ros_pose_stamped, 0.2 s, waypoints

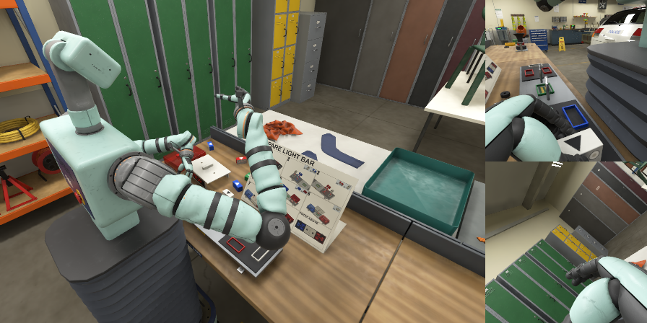R 412 -110 517, -5 99 12, 100 6 -4, 81, tips 13 -10 103, 18 89 104, 3 90 105. L 279 88 97, -68 -1 -73, -2 100 0, 21, tips 13 -17 105, 17 -51 106, 3 -51 106. Base. Camera -142 -709 806, 59 57 -57, 69 -72 -1
right_pose: {position: {x: 0.4124, y: -0.1103, z: 0.5169}, orientation: {x: -0.466, y: -0.470, z: -0.503, w: 0.556}}
right_gripper: {position: 0.0806}
right_thumb: {thumb_x: 0.0126, thumb_y: -0.0103, thumb_z: 0.1033}
right_index: {index_x: 0.0178, index_y: 0.0890, index_z: 0.1043}
right_middle: {middle_x: 0.0034, middle_y: 0.0896, middle_z: 0.1053}
left_pose: {position: {x: 0.2790, y: 0.0882, z: 0.0968}, orientation: {x: 0.009, y: -0.930, z: 0.003, w: 0.367}}
left_gripper: {position: 0.0213}
left_thumb: {thumb_x: 0.0125, thumb_y: -0.0171, thumb_z: 0.1048}
left_index: {index_x: 0.0171, index_y: -0.0510, index_z: 0.1058}
left_middle: {middle_x: 0.0033, middle_y: -0.0510, middle_z: 0.1056}
base: {forward: 0.0000, left: 0.0000, turn_left: 0.000}

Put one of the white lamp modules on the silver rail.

right_pose: {position: {x: 0.4126, y: -0.1094, z: 0.5169}, orientation: {x: -0.466, y: -0.471, z: -0.504, w: 0.555}}
left_pose: {position: {x: 0.2756, y: 0.0857, z: 0.0913}, orientation: {x: 0.008, y: -0.930, z: 0.003, w: 0.369}}
left_gripper: {position: 0.0078}
left_thumb: {thumb_x: 0.0139, thumb_y: -0.0318, thumb_z: 0.1020}
left_index: {index_x: 0.0168, index_y: -0.0419, index_z: 0.1030}
left_middle: {middle_x: 0.0035, middle_y: -0.0459, middle_z: 0.1037}
base: {forward: 0.0001, left: 0.0000, turn_left: 0.000}
